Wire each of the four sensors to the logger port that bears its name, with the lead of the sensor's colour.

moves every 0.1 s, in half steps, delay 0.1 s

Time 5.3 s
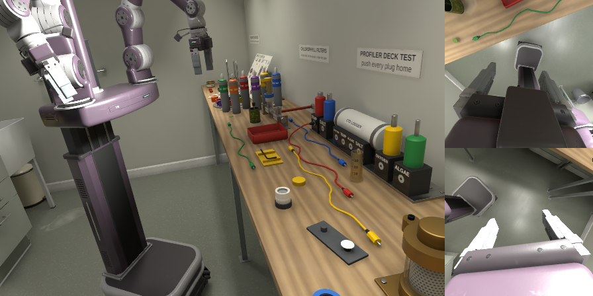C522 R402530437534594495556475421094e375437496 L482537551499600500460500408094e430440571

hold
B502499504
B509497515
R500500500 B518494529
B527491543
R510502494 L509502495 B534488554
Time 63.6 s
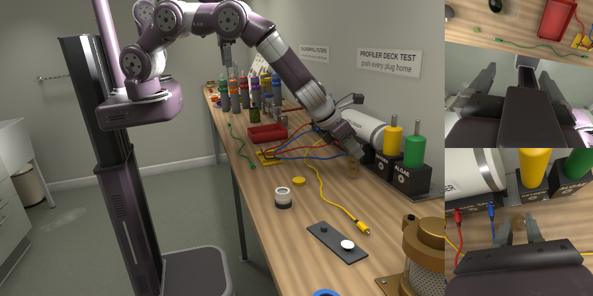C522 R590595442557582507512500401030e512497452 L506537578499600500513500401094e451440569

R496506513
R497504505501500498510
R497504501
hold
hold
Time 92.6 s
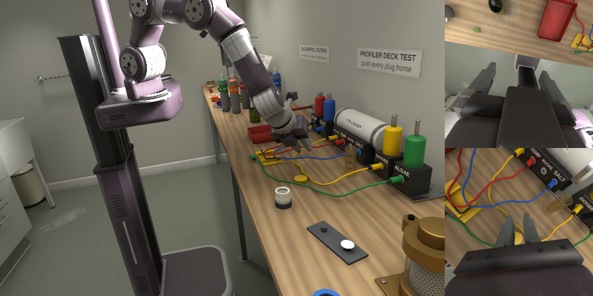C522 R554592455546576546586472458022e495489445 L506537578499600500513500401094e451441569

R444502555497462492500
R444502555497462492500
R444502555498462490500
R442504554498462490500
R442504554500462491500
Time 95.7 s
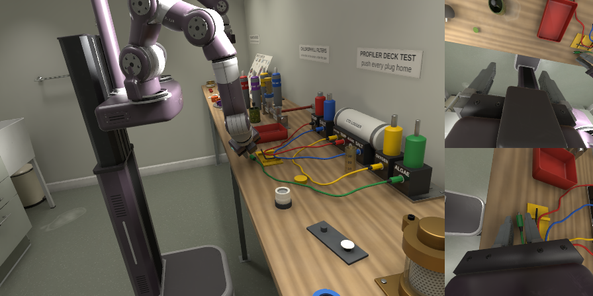C522 R518609493514570570583453530026e494500457 L506537578499600499513500401094e450441569

R505516503499500502493
R498508499496500509500
R496502498493500519500
R494502499490500524500
R492502498490500524500
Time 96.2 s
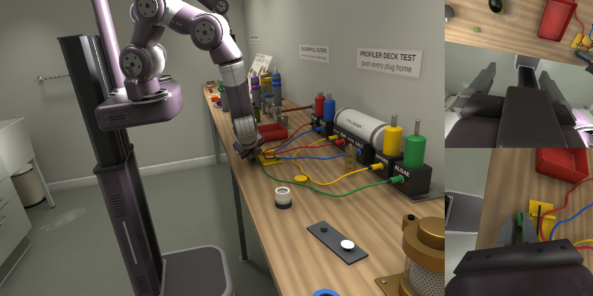C522 R519611493504575566589467532020e498501458 L506537578499600499513500401094e450441569

R492504498490500524500
R489506499489500526500
R486506497489500526500
R484508497491500527500
R482512496491500527500
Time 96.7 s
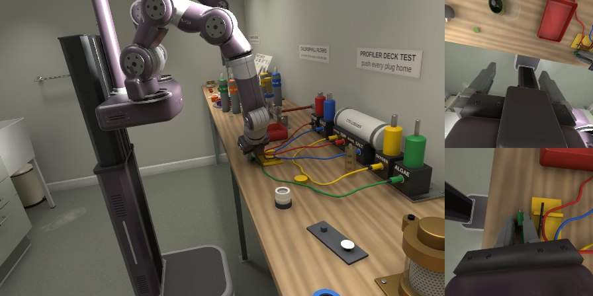C522 R518611492487579560594490534020e504499461 L506537578499600499513499401094e450441569

R481514497489498526500
R495504497492500516500
hold
hold
hold
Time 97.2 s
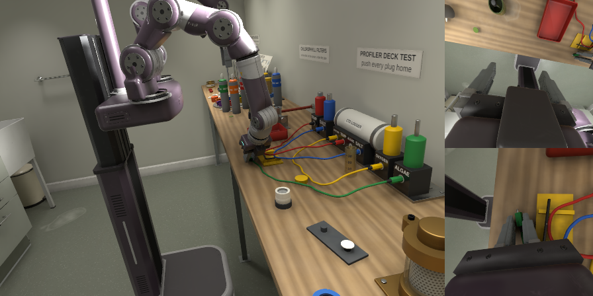C522 R517612492479580557594501534020e507501462 L506537578499600499513500401094e450441569

R497502501500498500480
hold
R496502500500500500500
hold
R496494500
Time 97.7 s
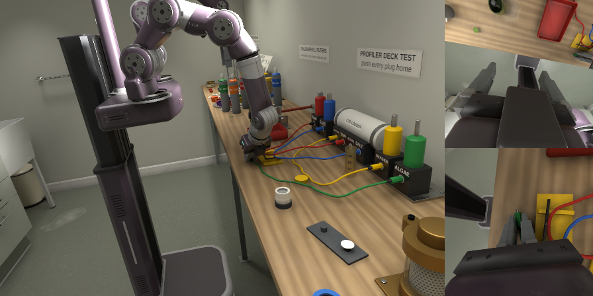C522 R517612492479579557594500534015e507501462 L506537578499600499513500401094e450441569

R496480500
R498464499
R497454501
R497456501
R499466502
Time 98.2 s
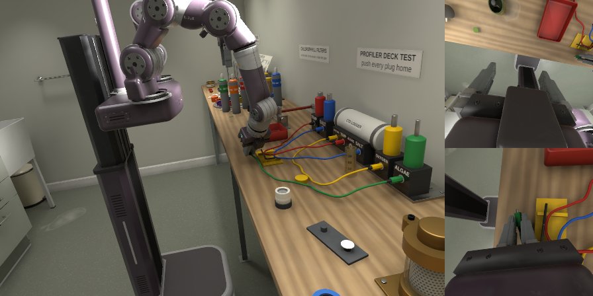C522 R516604492479580557594501534015e505493463 L506537578499600499513500401094e450441569

R499480502
hold
hold
R498498499
hold
hold
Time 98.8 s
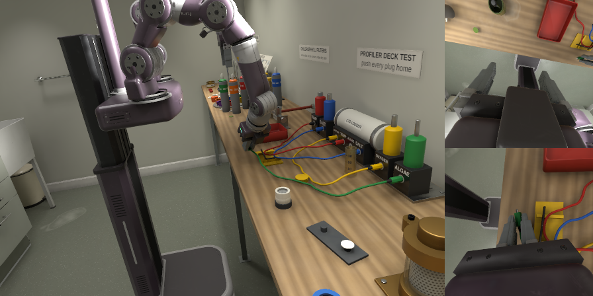C522 R516601492479579557594501534015e504491463 L506537578499600499513500401094e450441569

R509484500500506500500
R521470499500514500500
R530456499500524500500
R534446499500534500500
R538442499500538500500
R538442499501538498500
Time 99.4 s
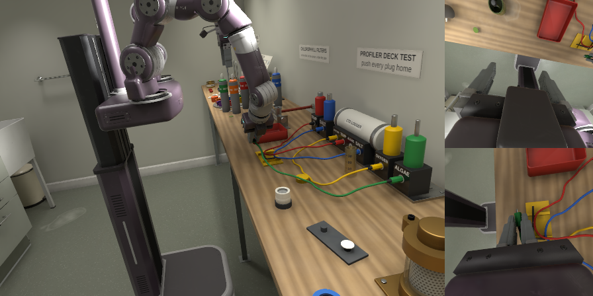C522 R524591492491580560599501514015e500481462 L506537578499600499513500401094e450441569

R541442498501538498500
R545442495500538500500
R546444493500536500500
R546448492500536500500
R551450492500538500500
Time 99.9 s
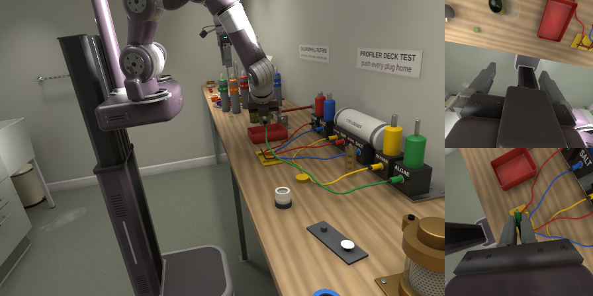C522 R537575490515580559597500475015e493470463 L506537578499600499513500401094e450441569

R552452490500538500500
R553454488501538498500
R556456485501538498500
R560462483500538500500
R561468481498538499500
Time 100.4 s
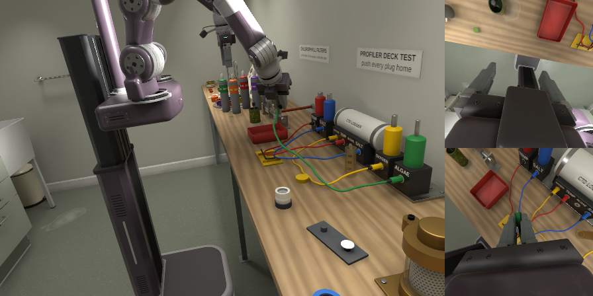C522 R551564487533579551584501446015e490464464 L506537578499600499513500401094e450441569

R562476477498538499500
R565480476498538499500
R566490475498538499500
R564504474499538497500
R558520473499538497500
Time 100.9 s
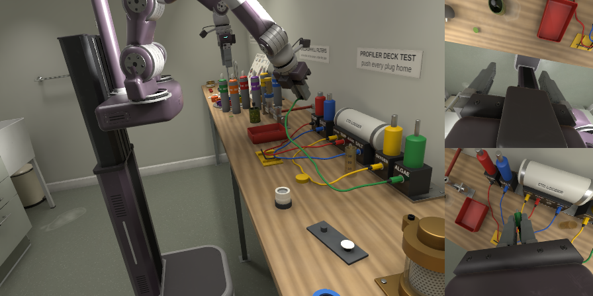C522 R571560480550580535557501418015e494464466 L506537578499600499513500401094e450441569

R551534474498540499500
R543546476498540499500
R535554479498538499500
R528564480498538499500
R522574482498536499500
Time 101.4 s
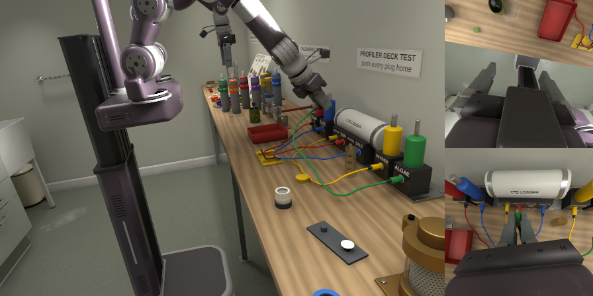C522 R583573474558580515524501403015e502476468 L506537578499600499513500401094e450441569

R517588484498524499500
R512598486498510499500
R509596487
R507584490
R504558493501500498500
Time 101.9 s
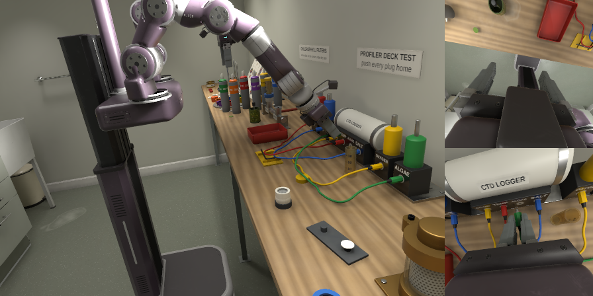C522 R587595471560580508513500401015e505500469 L506537578499600499513500401094e450441569

R500534496
R496516498
hold
hold
hold
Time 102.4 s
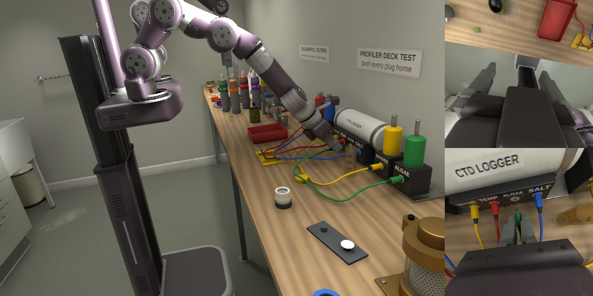C522 R587602470560579508513500401015e505505468 L506537578499600499513500401094e450441569

hold
R507500504500504500500
R515500505500506500500
R518498504
R519498503498502499500
R514498503
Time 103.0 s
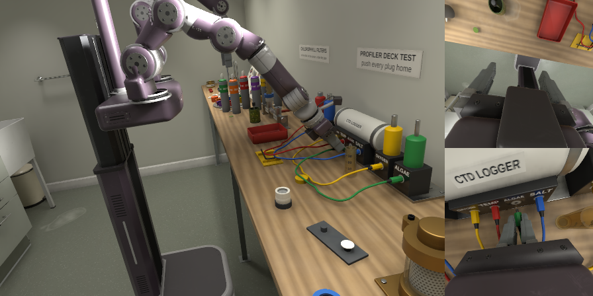C522 R591603471560580506510500400015e509506469 L506537578499600499513500401094e450441569

R513496502
R513496502
R512498504
R516496503
R521498503
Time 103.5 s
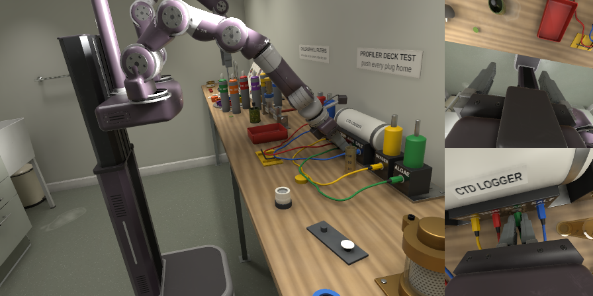C522 R594602471560580505510500400015e512506470 L505537578499600500513500401094e450441569

R525498503
R527498504
R522498504
R521496503
R514496503
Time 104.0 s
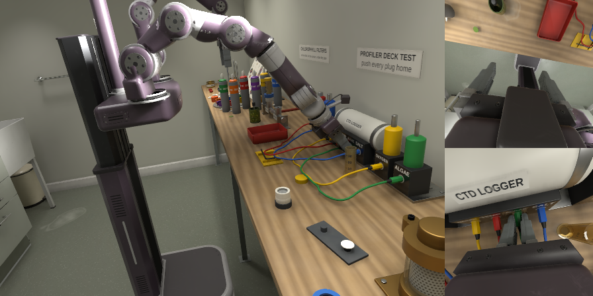C522 R595603471559580506510500400015e515505470 L505537578500600500513500401094e450441569

R508496502
R502496501
R497496501
R496496500
R495496502
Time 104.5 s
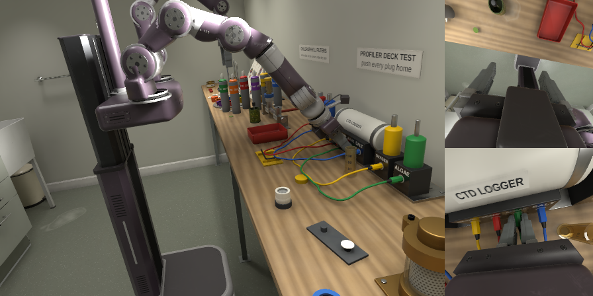C522 R595603471560580506510500400015e512506470 L506537578499600499513500401094e450441569

hold
hold
R496496500500500500510
R497496501500500500508
hold
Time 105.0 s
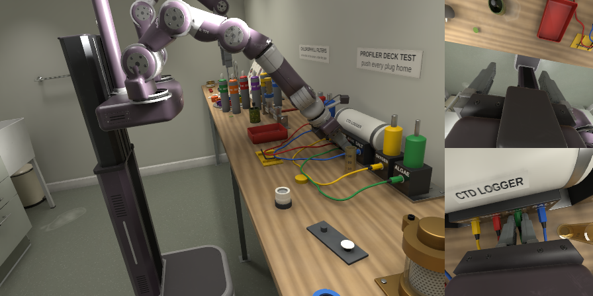C522 R595603471560580506510500400022e512506470 L506537578499600499513500401094e450441569

R497494501
R494484499
R486468497
R466446497
R447430494501498503500
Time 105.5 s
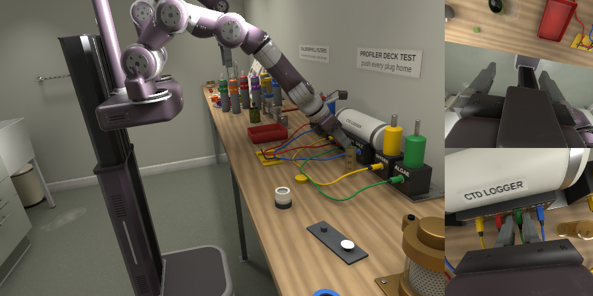C522 R590594471560579506510500400023e509500469 L506537578499600499513500401094e450441569

R435426492
R427432491501498503514
R422436491500498504500
R419440492
R416444490500498504500
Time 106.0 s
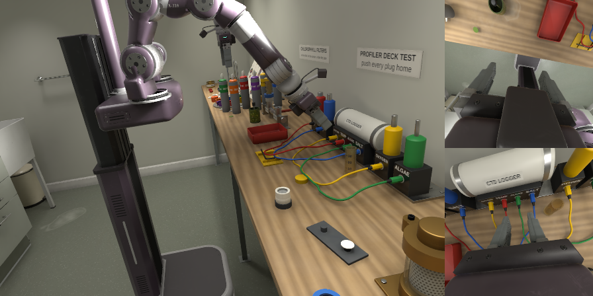C522 R571576468559581507511500401037e493479468 L506537578499600499513500401094e450441569

R416448490500498504500
R419452492500498504500
R430458492
R450470493
R469482496
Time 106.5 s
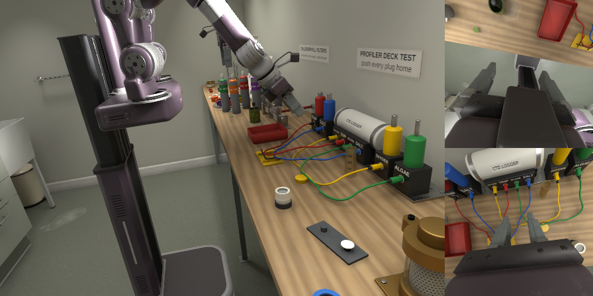C522 R555566466558581507512500401037e477466468 L506537578499600499513500401094e451441569

R485492499
hold
hold
hold
hold
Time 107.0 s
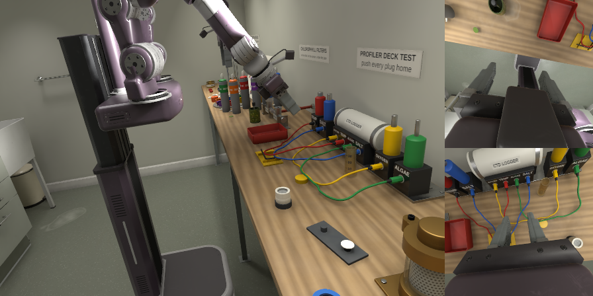C522 R553565466557582507512500401037e476465468 L506537578499600499513500401094e450441569

hold
hold
hold
hold
hold
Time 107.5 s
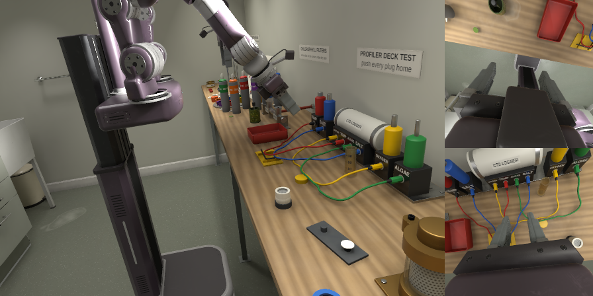C522 R553565466557582508512500401037e476464468 L506537578499600499513500401094e450441569

hold
hold
hold
hold
hold
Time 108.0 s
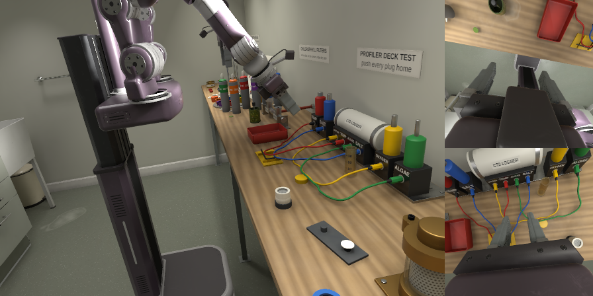C522 R553565466557582508512500401037e476464468 L506537578499600499513500401094e450441569

done
